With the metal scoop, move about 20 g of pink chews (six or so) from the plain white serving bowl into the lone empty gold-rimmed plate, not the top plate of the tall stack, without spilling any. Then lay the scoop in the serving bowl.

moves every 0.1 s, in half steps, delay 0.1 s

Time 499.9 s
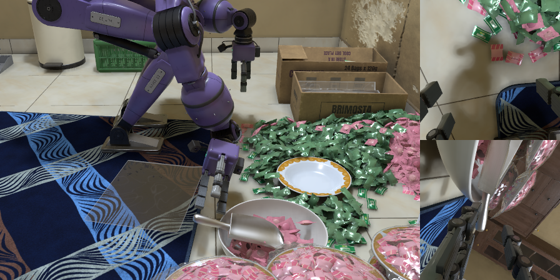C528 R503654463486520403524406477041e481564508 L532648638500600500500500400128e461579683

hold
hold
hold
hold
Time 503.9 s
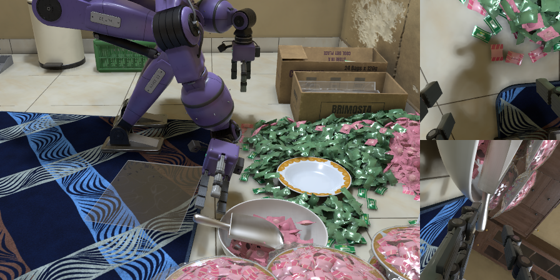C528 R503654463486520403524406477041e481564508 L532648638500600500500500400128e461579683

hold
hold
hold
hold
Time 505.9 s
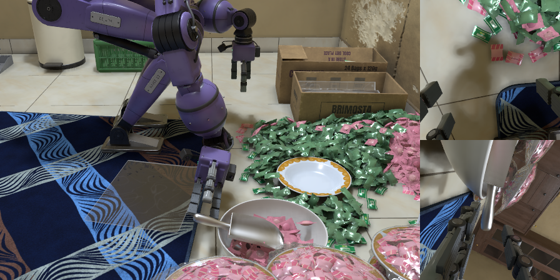C528 R498657460488513402519403485042e480569514 L532648638500600500500500400128e461579683

R493508465
R497506466
R498506468
R501504481
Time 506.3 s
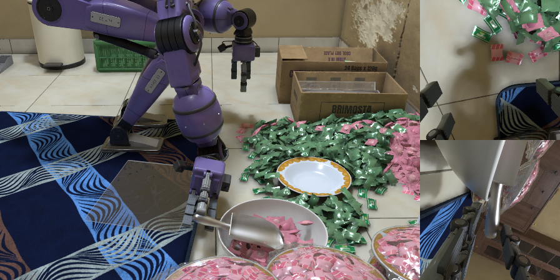C528 R495659453489511401517402487038e482571518 L532648638500600500500500400128e461579683

R502502493
hold
R498500501500500500476
hold
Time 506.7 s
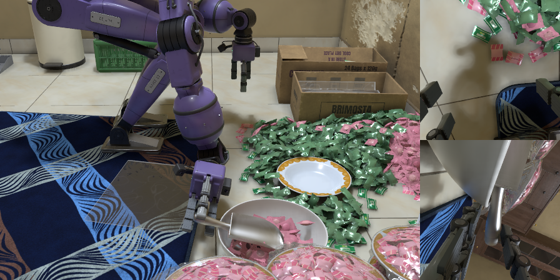C528 R496660450489512401517402486038e482571519 L532648638500600500500500400128e461579683

R500500500
hold
hold
hold
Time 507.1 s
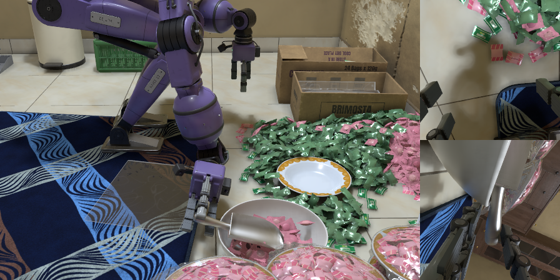C528 R495660450489512401517402487038e482571519 L532648638500600500500500400128e461579683

hold
hold
hold
hold
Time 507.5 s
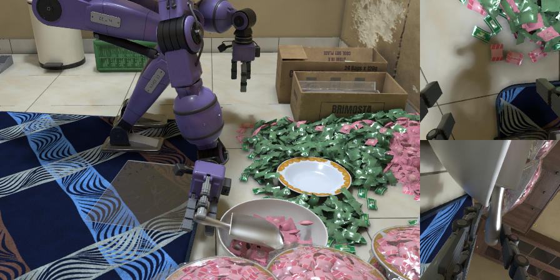C528 R495660450489512401517402487029e482571519 L532648638500600500500500400128e461579683

hold
hold
hold
R494496500504500499500
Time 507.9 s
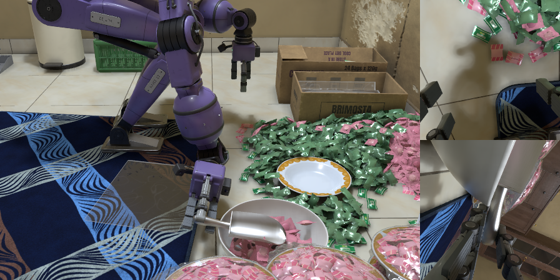C528 R495660450489512401517402486019e482571519 L532648638500600500500500400128e461579683

R487494499508502498500
R485494500508502498500
R486496502508502498500
R484500502510502497500e488480468
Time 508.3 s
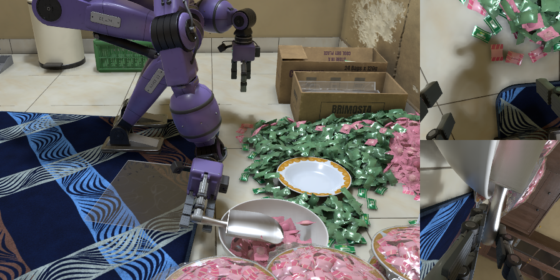C528 R494659451488516402516403482019e479568513 L532648638500600500500500400128e461579683

R486502502508500498500
R492500500504500499500
hold
hold
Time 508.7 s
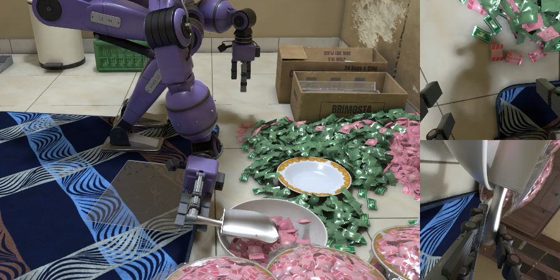C528 R491659451488522403515404477019e476565508 L532648638500600500500500400128e461579683

hold
hold
hold
hold
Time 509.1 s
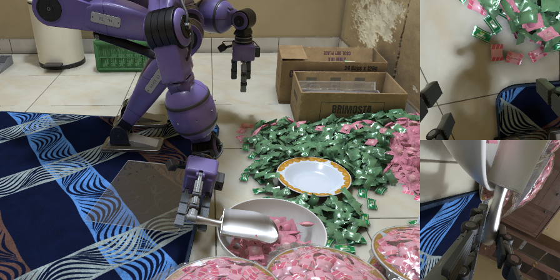C528 R491659451487522403515404476019e477565508 L532648638500600500500500400128e461579683

hold
hold
hold
hold
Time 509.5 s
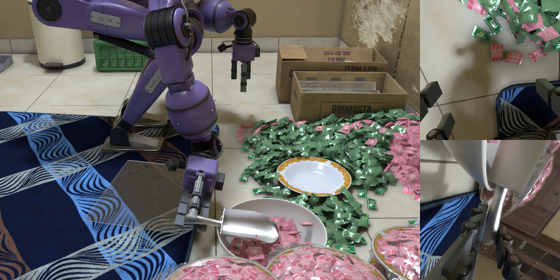C528 R491659451487522403515404477019e477565508 L532648638500600500500500400128e461579683

hold
hold
hold
hold
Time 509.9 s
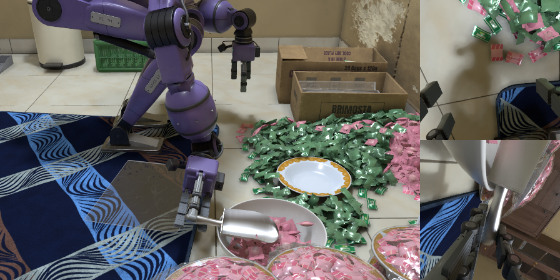C528 R491659451487522403515404476019e477565508 L532648638500600500500500400128e461579683

hold
hold
hold
hold
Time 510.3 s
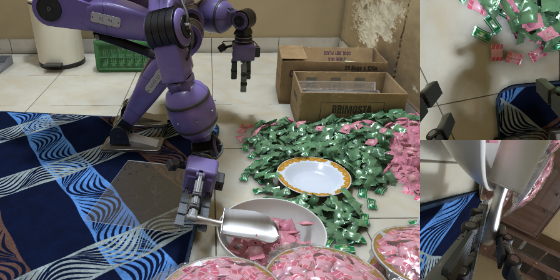C528 R491659451487522403515404476019e477565508 L532648638500600500500500400128e461579683

hold
hold
hold
hold
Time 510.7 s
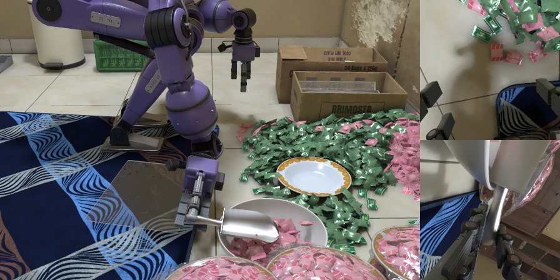C528 R491659451487522403515404477019e477565508 L532648638500600500500500400128e461579683

hold
hold
hold
hold
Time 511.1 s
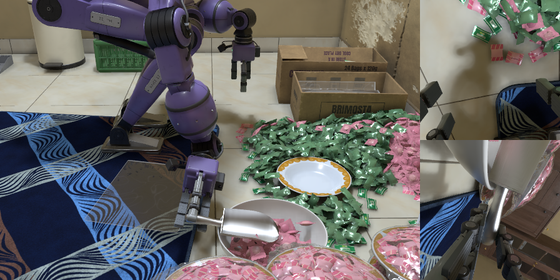C528 R491659451487522403515404476019e477565508 L532648638500600500500500400128e461579683

hold
hold
R500500500501500504500
R500500500502500508500
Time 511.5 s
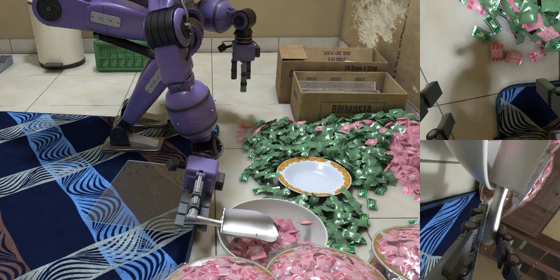C528 R491659451487522403515404476019e477565508 L532648638500600500500500400128e461579683

R502500499502500508500
R502500499500500508500
R502500499500500508500
R500502500502500508519
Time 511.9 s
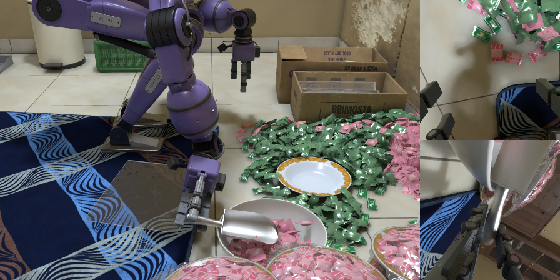C528 R491659451486522403521405476019e477565508 L532648638500600500500500400128e461579683

R500502500502500506500
hold
hold
hold
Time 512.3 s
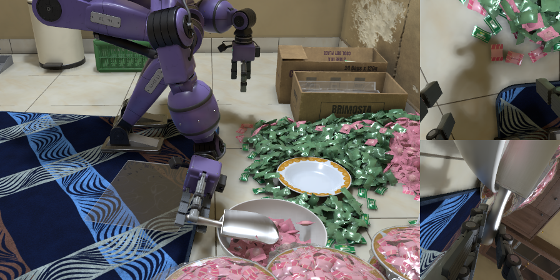C528 R491659451485522404524406475020e478565508 L532648638500600500500500400128e461579683

hold
R502500499
R506502500497500497500
R511502501495500495500
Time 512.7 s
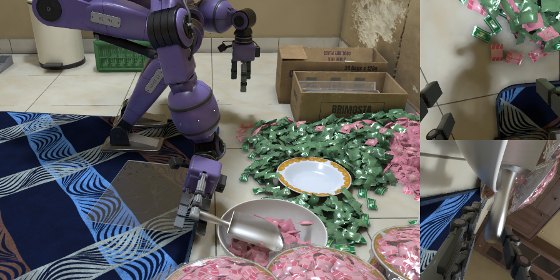C528 R491660451485522404524406475038e478565508 L532648638500600500500500400128e461579683

R513504501492502494500
R513504501492502492500
R511504501494502491500
R511504501494500493500
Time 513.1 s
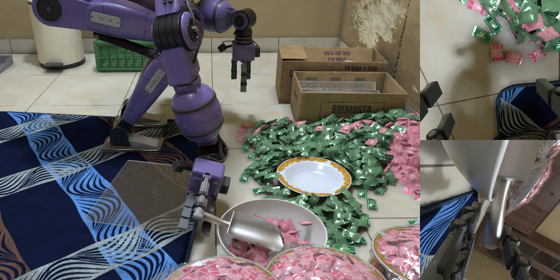C528 R494660451485517403520404480038e481568513 L532648638500600500500500400128e461579683

hold
hold
hold
hold
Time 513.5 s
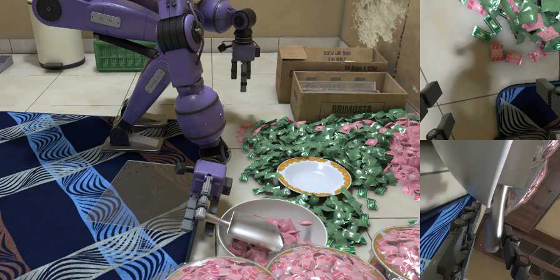C528 R495661451486515402517403482038e482570517 L532648638500600500500500400128e461579683

R500500500
hold
hold
hold
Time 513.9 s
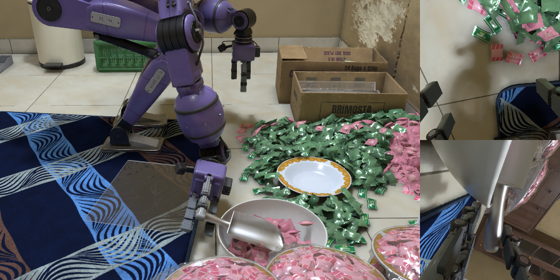C528 R495661451486515402517403482038e482570516 L532648638500600500500500400128e461579683

hold
hold
hold
hold
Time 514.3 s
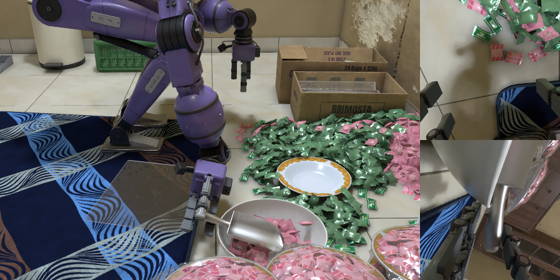C528 R495661451486515402517403482038e482570517 L532648638500600500500500400128e461579683

hold
hold
hold
hold
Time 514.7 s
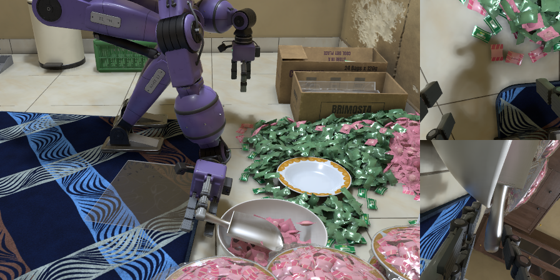C528 R495661451486515402517403482038e482570517 L532648638500600500500500400128e461579683

hold
hold
hold
hold
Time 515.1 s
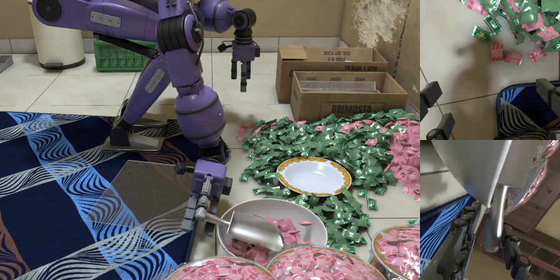C528 R495661451486515402517403482038e482570517 L532648638500600500500500400128e461579683

hold
hold
hold
hold
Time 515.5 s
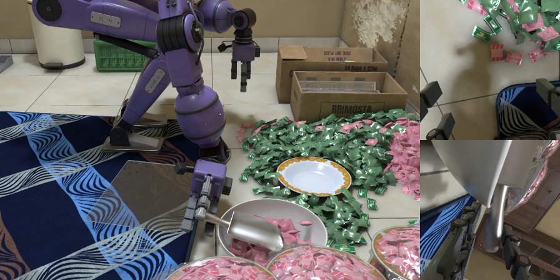C528 R495661451486515402517403482038e482570517 L532648638500600500500500400128e461579683

hold
hold
hold
hold
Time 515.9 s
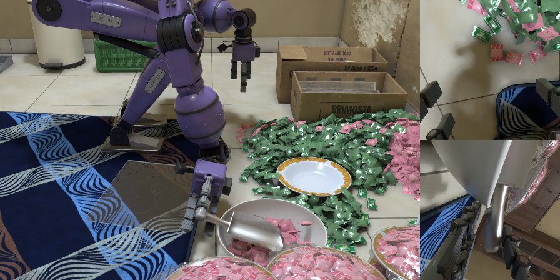C528 R495661451486515402517403482038e482570516 L532648638500600500500500400128e461579683

hold
R503496503502504506500
R504494507504506509500
R504494509507508511500
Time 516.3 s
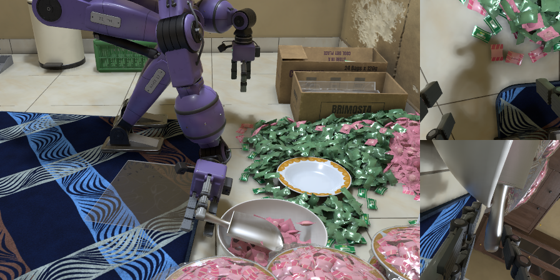C528 R495661451484515402518403482038e483570516 L532648638500600500500500400128e461579683

R500494508507508513500
R503494505505506513500
R501494504503506510500
R502498506502504506500
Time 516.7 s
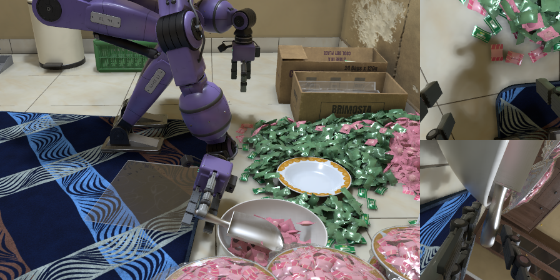C528 R496659453478518404526406476038e483568513 L532648638500600500500500400128e461579683

hold
hold
R500500500500500500475
hold
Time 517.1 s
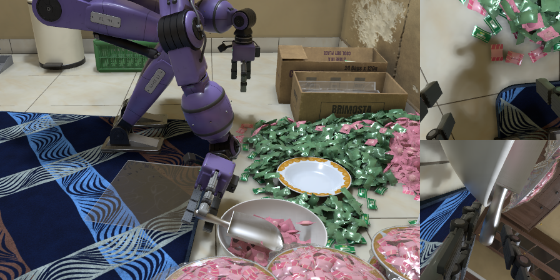C528 R496659454476518405528407475038e484568513 L532648638500600500500500400128e461579683

hold
hold
hold
hold
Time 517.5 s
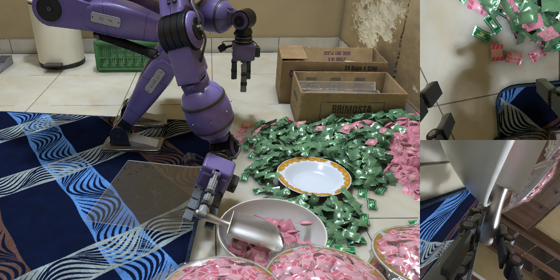C528 R496659454476518405528407475020e484568513 L532648638500600500500500400128e461579683

hold
R492500502
R482498503
R478498504
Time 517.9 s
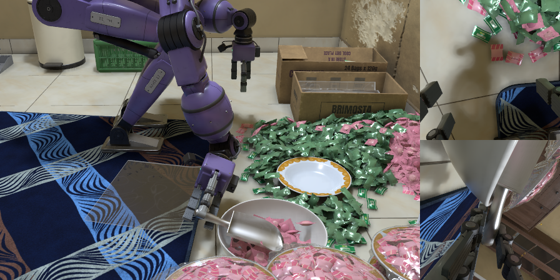C528 R496659454475519405528407475019e483568513 L532648638500600500500500400128e461579683

R480498503501500502519
R488500503
hold
hold
